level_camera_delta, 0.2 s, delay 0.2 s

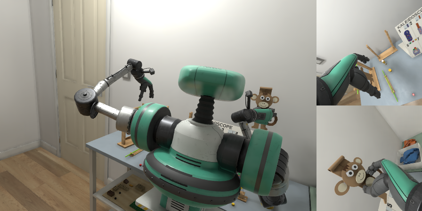R 560 273 1026, 38 9 92, 92 -1 -38, 39, tips 13 19 124, 23 72 125, 6 75 125, -11 43 56, -22 42 51. L -49 297 1199, 0 100 0, -53 0 -85, 96, tips 15 12 123, 23 -106 124, 6 -106 125, -10 -40 66, -22 -39 60. Base. Camera 677, 2 27 96, 100 -8 0

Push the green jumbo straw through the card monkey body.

R498499500500500500485t503522495i499491498m500489497r500500500l500500500 L498501500500500500500t500500500i499500500m500500500r500500501l500500500 B502459501
